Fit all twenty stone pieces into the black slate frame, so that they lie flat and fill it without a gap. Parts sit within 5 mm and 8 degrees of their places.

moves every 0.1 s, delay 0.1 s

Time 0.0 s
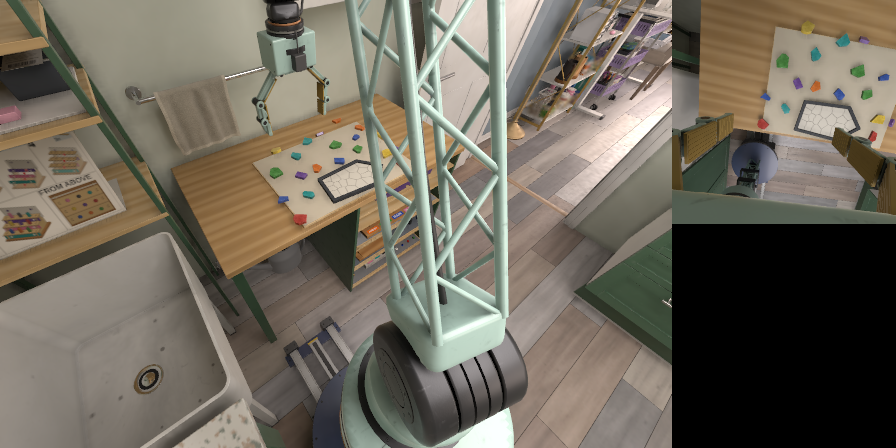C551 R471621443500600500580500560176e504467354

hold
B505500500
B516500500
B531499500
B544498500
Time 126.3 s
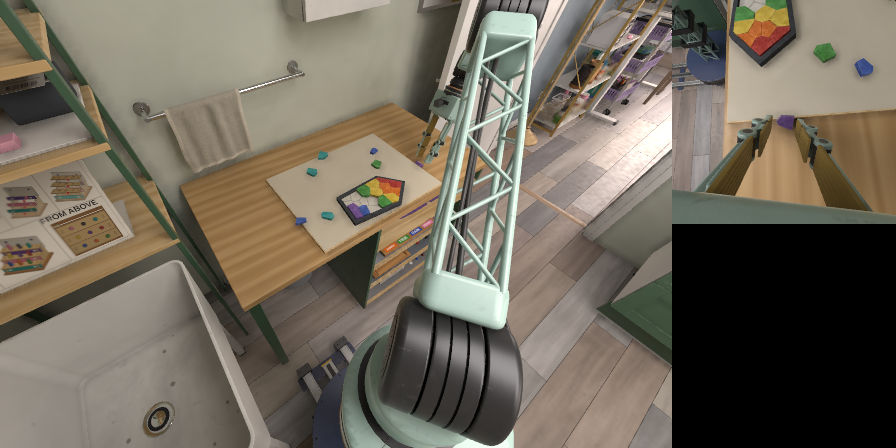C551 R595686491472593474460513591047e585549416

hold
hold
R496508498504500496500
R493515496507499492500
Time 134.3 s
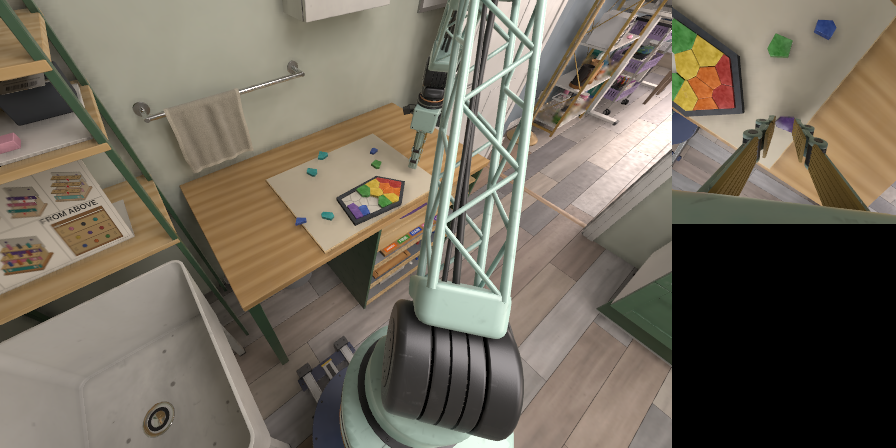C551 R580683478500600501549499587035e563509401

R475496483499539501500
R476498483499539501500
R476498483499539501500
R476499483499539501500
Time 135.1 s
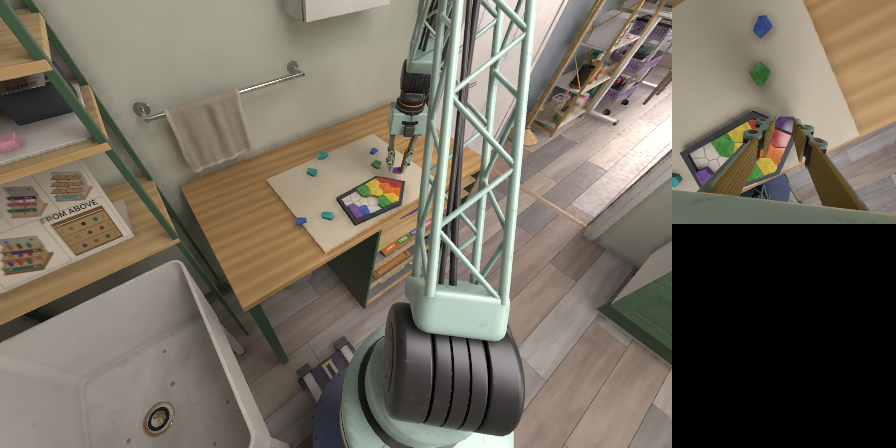C551 R559680464500600501600500493035e550499395

R477499484499538501500
R477500484499538501500
R476500483500538501500
R476500483499537501500
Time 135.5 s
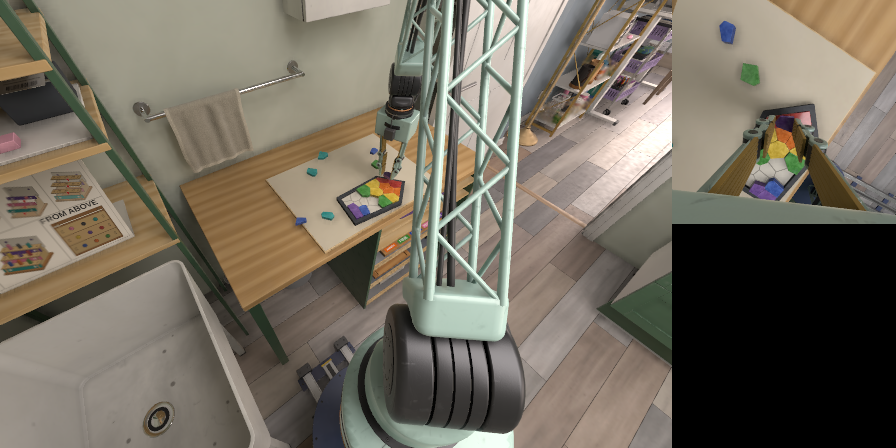C551 R551680458500600500584500446035e544496393

R476500484499537501500
R476500484499538501500
R477500483499538500500
R477500483499538500500
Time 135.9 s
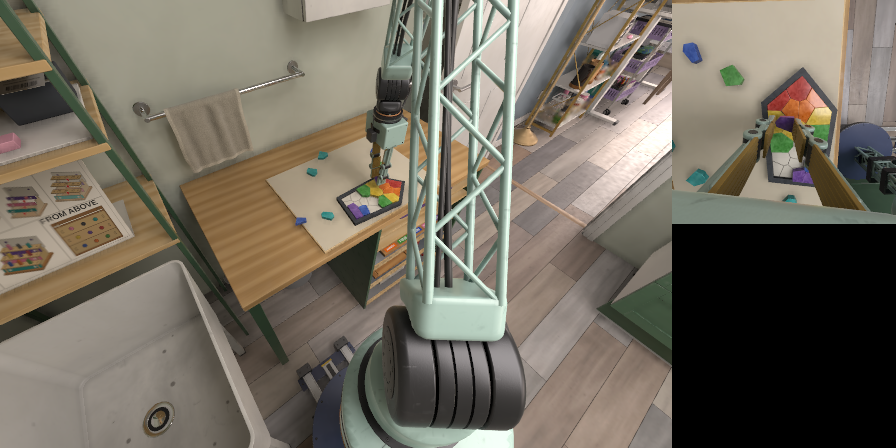C551 R540680451500600501544500410035e538493390

R476501484499538501500
R476502484500538501500
R477501484500538501500
R477501483500538501500
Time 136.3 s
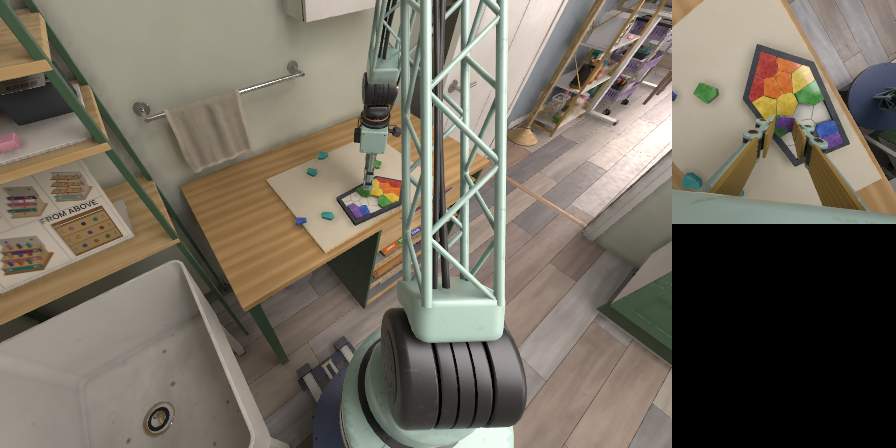C551 R530680444501600500489500401035e531491388

R476501483499538501500
R476502484499538501500
R477503484499537501500
R481503486499531501500
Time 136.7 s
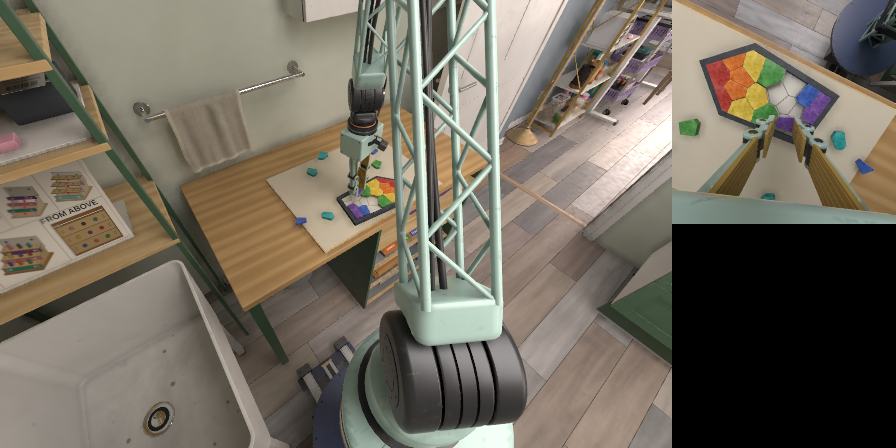C551 R521681437500600501438501421035e524489386

R485503490500523501500
R492505494499514501500
R497507497
R500505500
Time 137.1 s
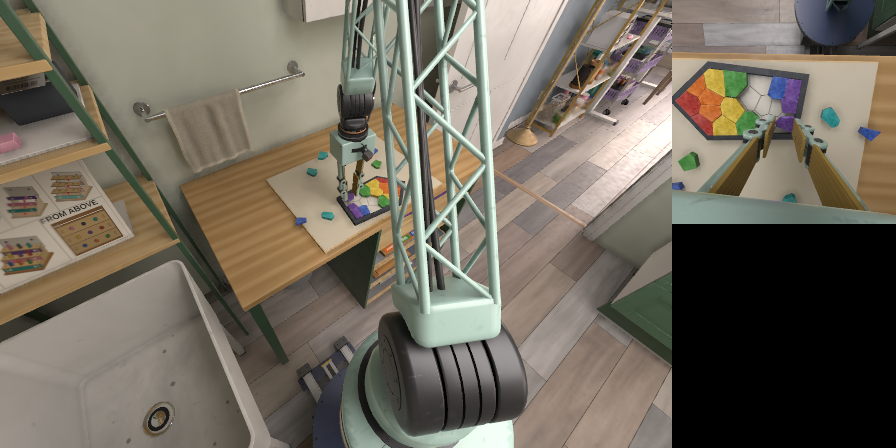C551 R513682432500600500412500452035e519489386

hold
hold
R500500500
hold
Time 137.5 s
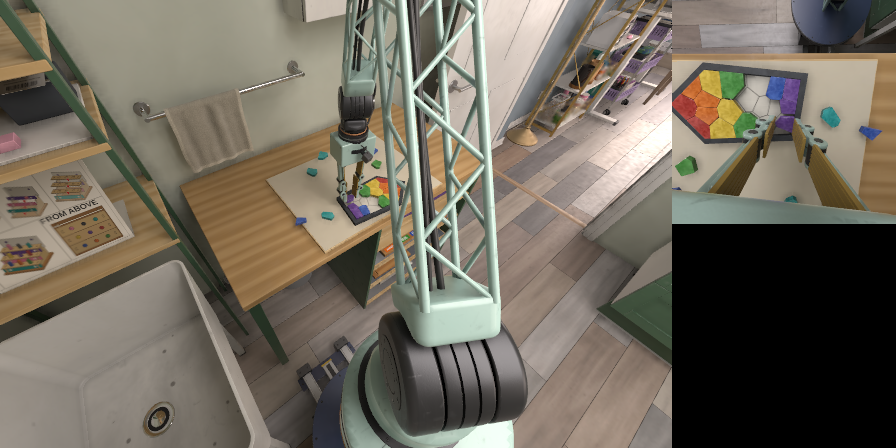C551 R513684431500600500411499454035e519490387

hold
R500502500500501500500
R499504500
R499506500501501500500
R500507500
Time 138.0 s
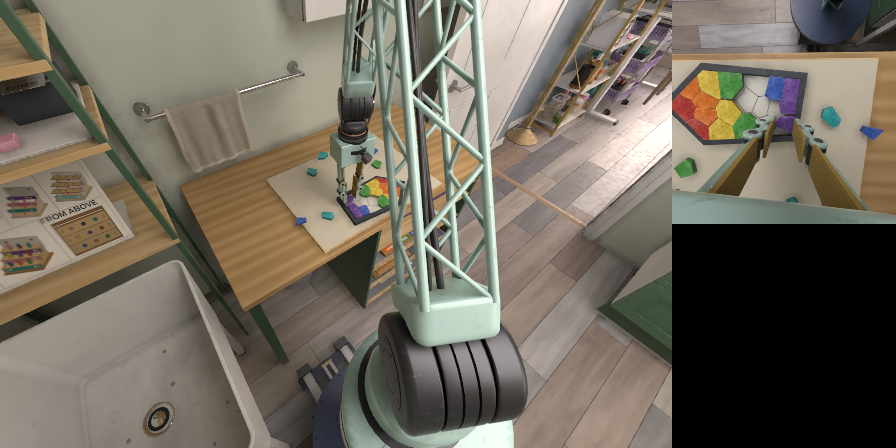C551 R513685431500600500411499455035e519491387

R500508499
R500508499
R499505498
R499502498
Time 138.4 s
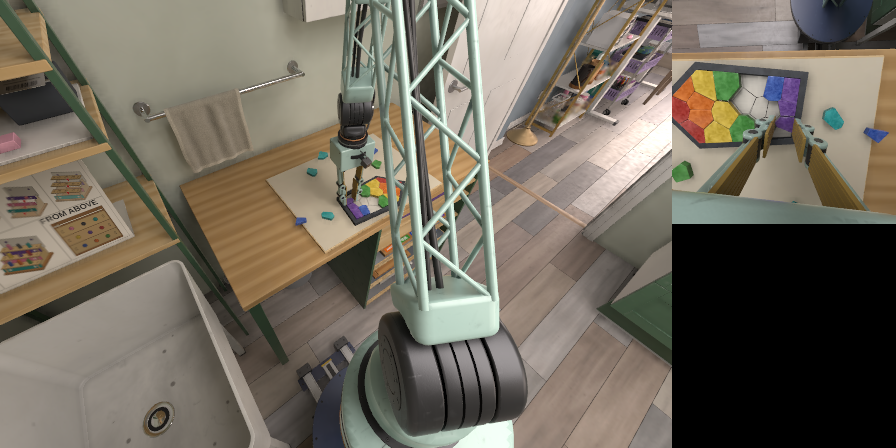C551 R513688431500600500410500456035e519493389

hold
hold
R499500499499500500510
R499500499499501500506
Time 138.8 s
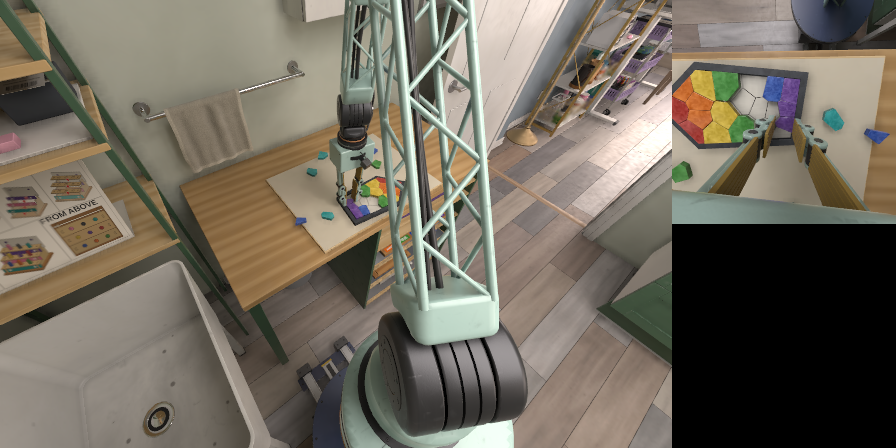C551 R513688431500600501411500455035e518493389

hold
hold
hold
hold
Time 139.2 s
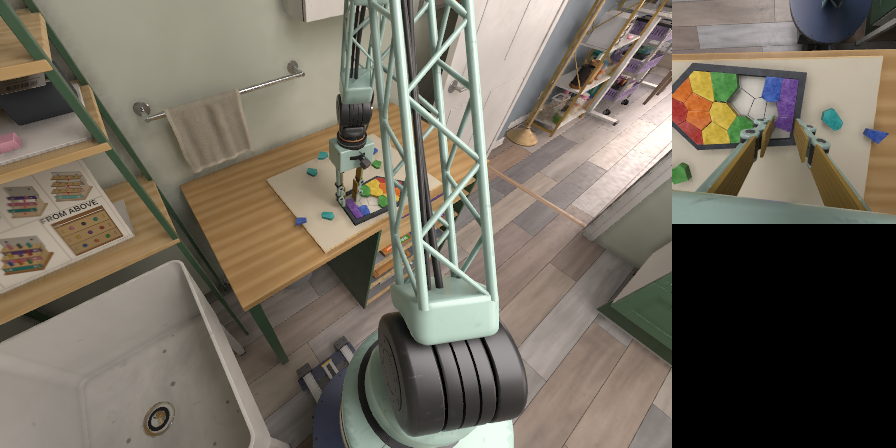C551 R512688430500600500410500456041e518493389

R500493501
R498485500500498500497
R488482494500487500500
R475486488500476500500
R464491484500466500500
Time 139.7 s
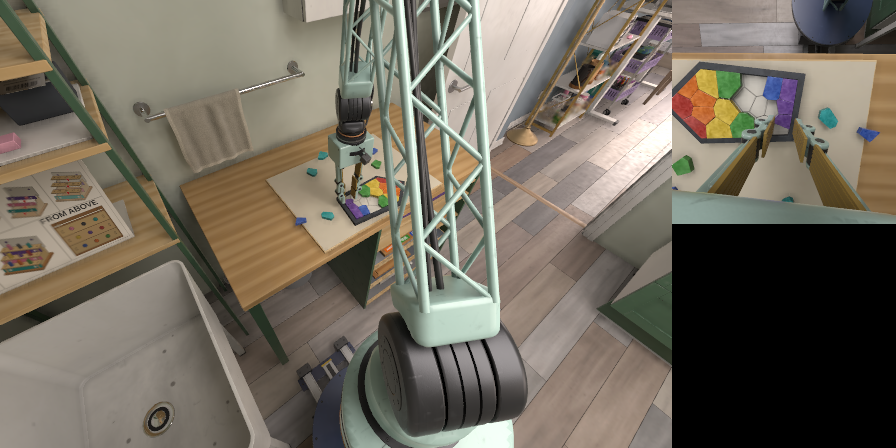C551 R510683430500600500414500450038e517489386

R459493480500460500500
R457497479500458500500
R457498479499457500500
R457500479499457500500
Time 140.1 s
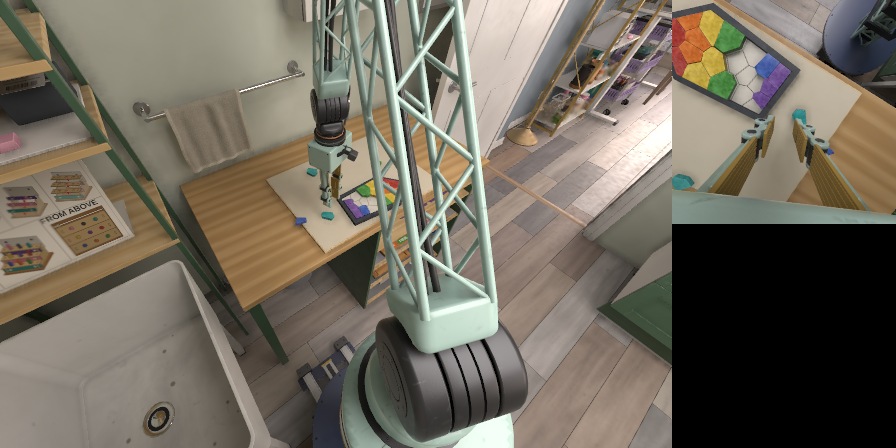C551 R494680422501600501452501412038e505486380

R457502480499458501500
R460505481499461501500
R465507484499466501500
R472508487499474502500
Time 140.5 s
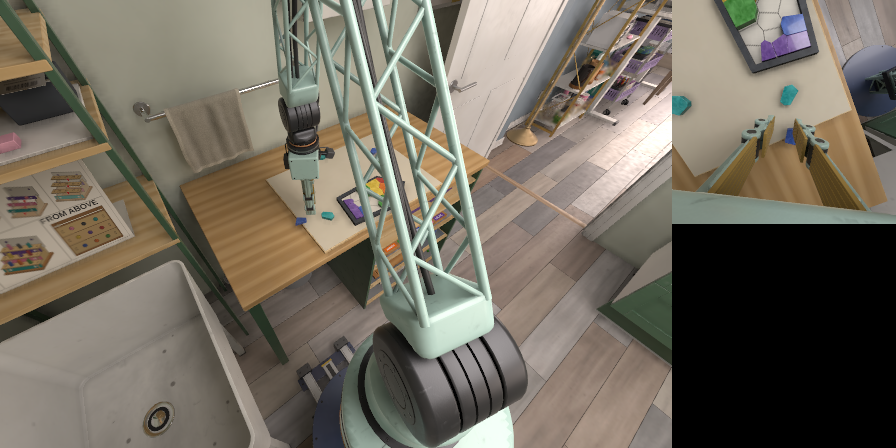C551 R477681414501600501512501401038e491486375

R481508491499482502500
R491506496
R497503499499498501500
hold
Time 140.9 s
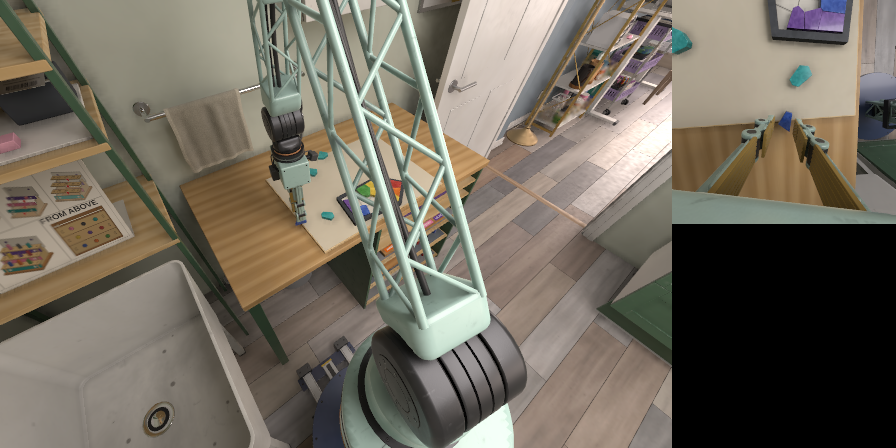C551 R468684410501600501539500408038e485488374

hold
hold
R501508499
R502516499
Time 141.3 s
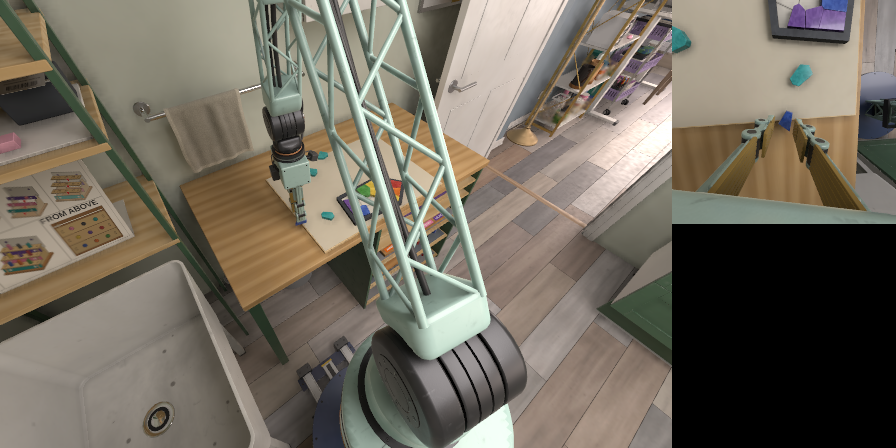C551 R468684410500600500539500408038e485488374

R501517499
R500510500
hold
hold
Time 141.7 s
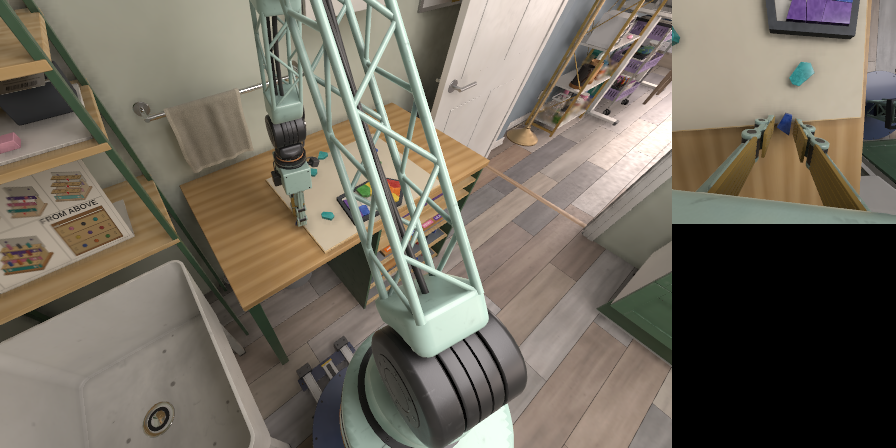C551 R468690410500600500539500408038e483492378

hold
R500500500500500500474
hold
hold
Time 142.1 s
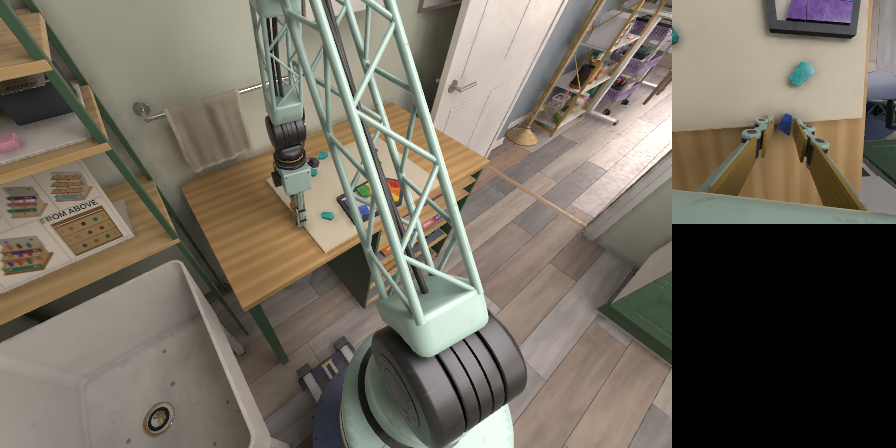C551 R468690410500600500539500408038e483493378

hold
hold
hold
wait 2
R500489500
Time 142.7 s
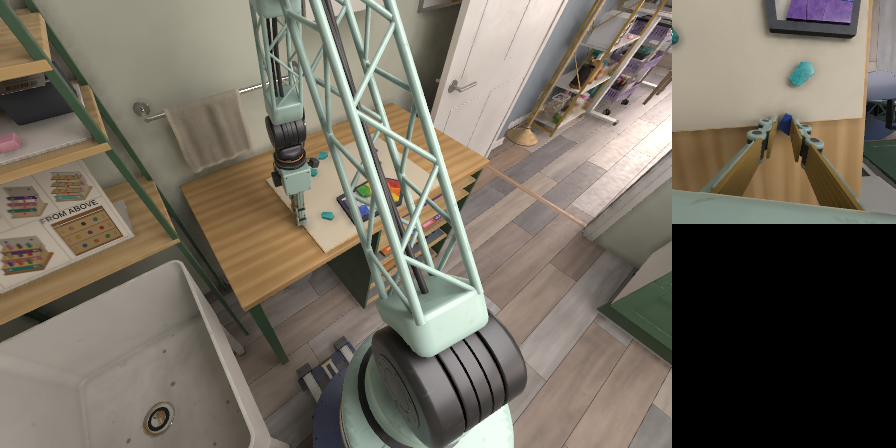C551 R468690410500600500539500408026e483493378

R501479501500497500500
R507477503500485500500
R513484508500471500500
R517490510499464500500
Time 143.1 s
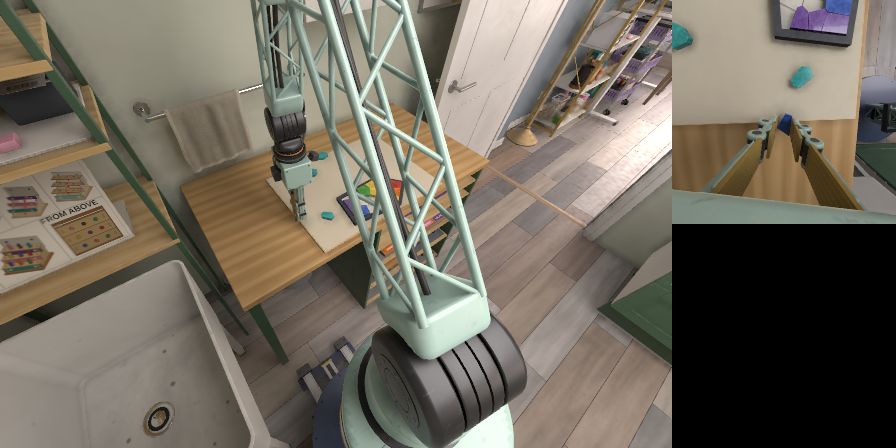C551 R469683410500600501547501412026e486488374

R518493511500462500500
R518495512500462500500
R518497511501462499500
R517498510501461499500
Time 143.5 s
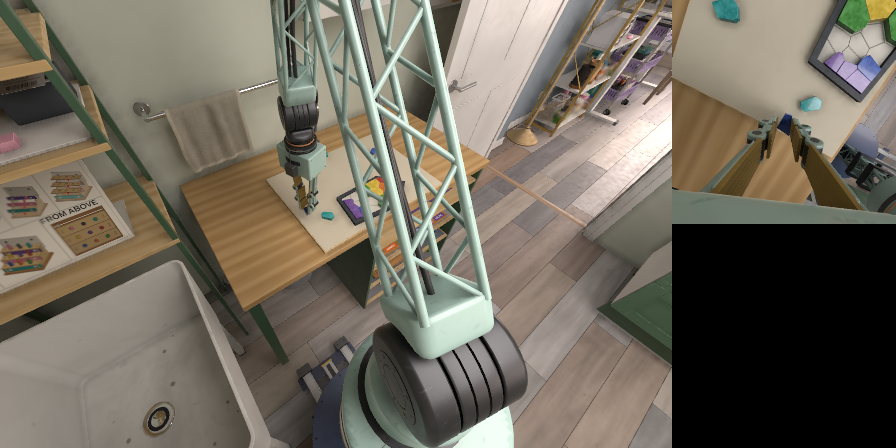C551 R477680415499600500586501449026e493485375

R517499510501461499500
R518499510500461499500
R518500511500461499500
R517500511500462499500
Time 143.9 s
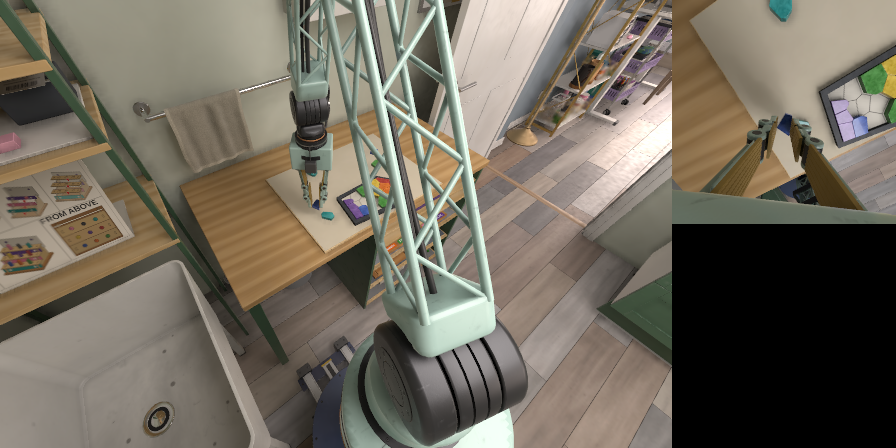C551 R484679419499600500600501503026e499485377

R517499511501462500500
R518499511501461500500
R518500510501461500500
R517501510500462499500
